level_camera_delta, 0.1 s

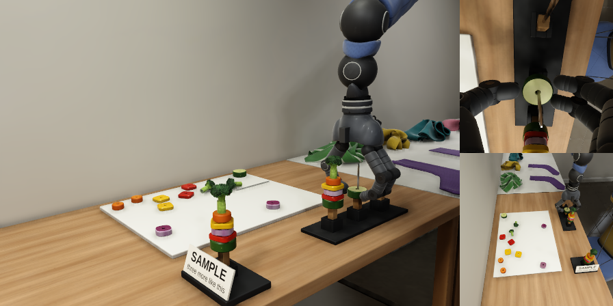R 261 289 848, 2 100 -1, 61 -2 -79, 43, tips 0 -34 158, 15 32 160, -15 31 160. Camera 349, -1 21 98, 100 4 0

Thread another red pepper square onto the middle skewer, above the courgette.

R500500500500500500502t500499501i500502500m500502500
